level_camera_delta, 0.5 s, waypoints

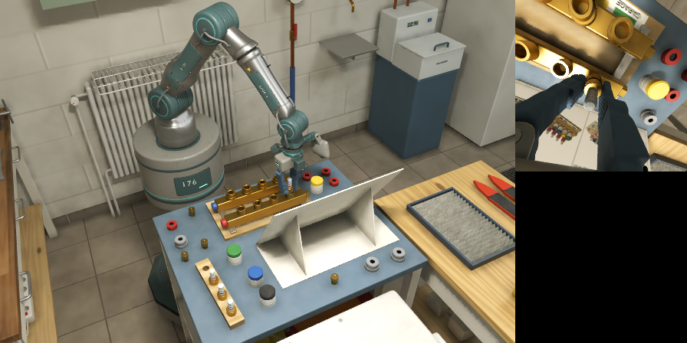R 69 1020 1184, 0 100 0, 82 0 57, 26. Base. Camera 1973, -3 63 78, 100 5 0

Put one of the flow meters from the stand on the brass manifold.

R499502488499634501489 B500500500
